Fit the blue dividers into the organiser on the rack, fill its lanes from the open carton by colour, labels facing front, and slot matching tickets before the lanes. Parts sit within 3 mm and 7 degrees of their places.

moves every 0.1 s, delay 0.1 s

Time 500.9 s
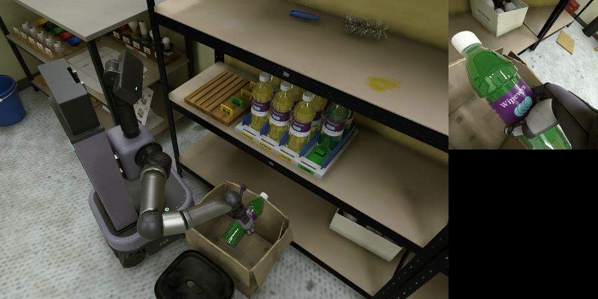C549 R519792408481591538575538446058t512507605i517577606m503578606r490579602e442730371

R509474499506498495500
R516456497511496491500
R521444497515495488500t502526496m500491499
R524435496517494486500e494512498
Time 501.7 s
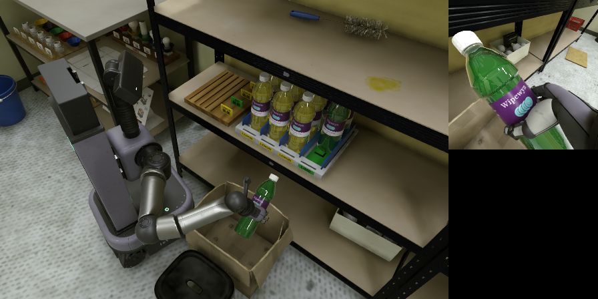C549 R532760408496577563588533465058t512507605i517577606m503577606r489579602e441737371

R530432504519496485500
R532433508518496486500
R533435511518497486500t504526497
R534436514517497487500
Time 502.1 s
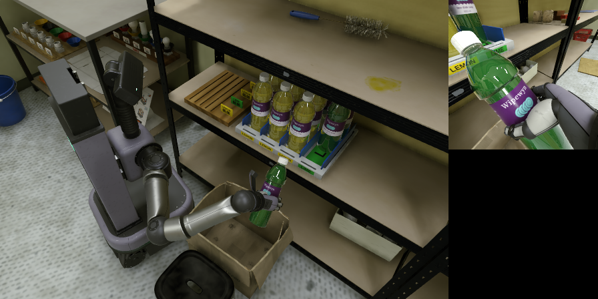C549 R543739410504562578594524475058t511507605i517576606m503577605r489579602e451739372

R535438516517498487500e541498513
R536439519516499487500e540496515
R537441522516500488500
R538442524516500488500
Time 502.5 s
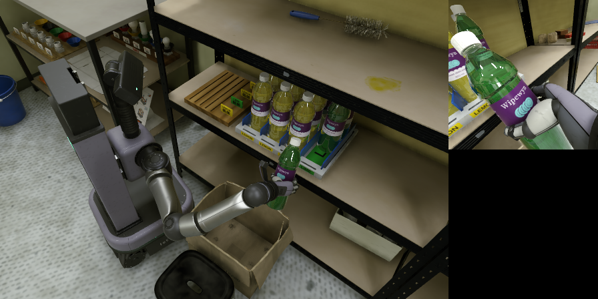C549 R553722415509548587597516481058t511506605i517576606m503577605r489578602e461739375

R538443525516500489500t505527496i501483500m500492500
R539444527517500489500
R539445528517500489500
R541450533519500490500
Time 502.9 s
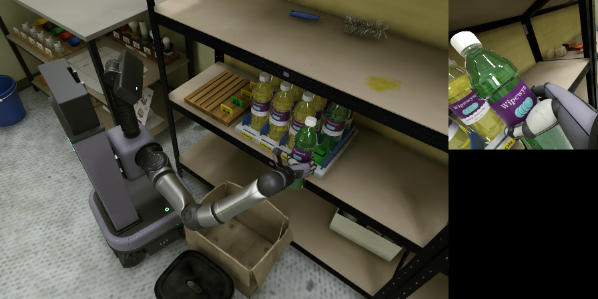C549 R568702424514527595598507483057t511506605i517576606m503577606r489578602e479736386

R541457537519500491500
R540472542516500494500e530487535
R537488542511501496500
R529506535t506527497r500494500
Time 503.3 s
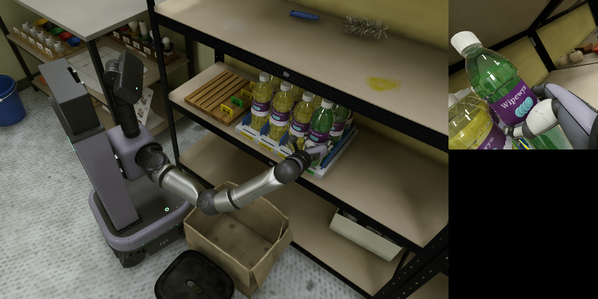C549 R581692436515508599599502485057t512506605i517576606m503577606r489578602e490733397

R521519525
R514523516
R508519509
R503510504
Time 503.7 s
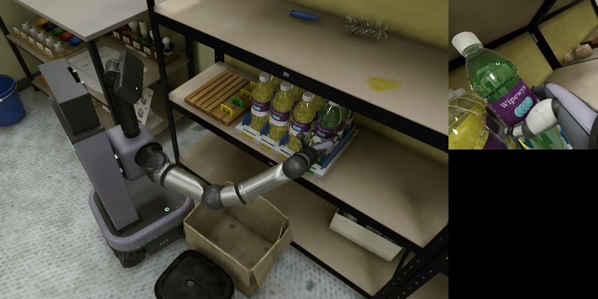C549 R588698443516506599599502484058t513506605i517576606m503577606r489578602e492734400

hold
R499499501
hold
hold
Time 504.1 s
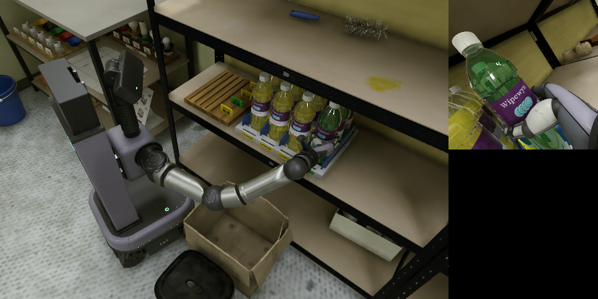C549 R588700444516506598599502484058t513506605i517576606m503577606r489578602e492735400

hold
R498496500
hold
R496495500
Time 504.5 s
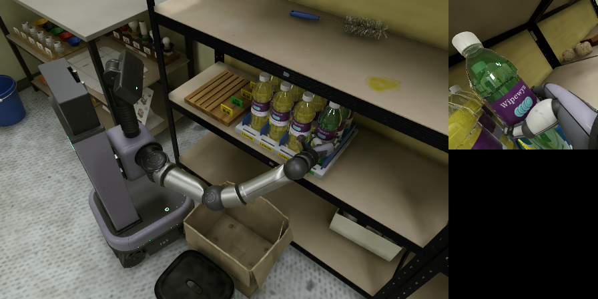C549 R588700444516506598599502484058t513506605i517576606m503577606r489578602e492735400

R496494500
hold
hold
hold
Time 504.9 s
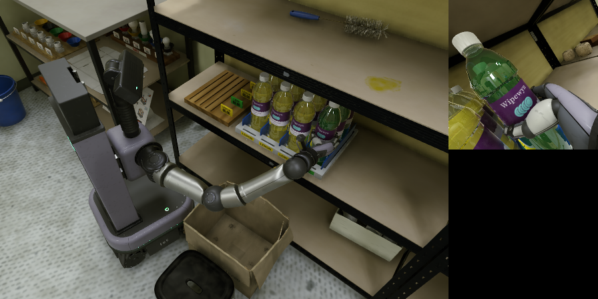C549 R588700443516506598599502484058t513506605i517576606m503577606r489578602e492735399

R498497501
R500501502500499499500
R501505503501499499500
R502509503
